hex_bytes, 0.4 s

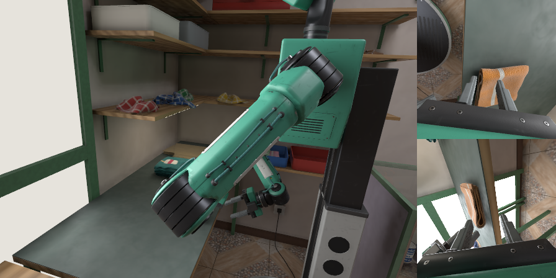R 121 548 844, -88 46 10, 45 89 -13, 53. L 9 526 794, -28 93 25, -91 -34 26, 38. Base. Camera 1387, 1 28 96, 100 -5 0

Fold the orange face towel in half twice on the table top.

80080080080080080085183A7CF8DA8417F77EAA7B800800800
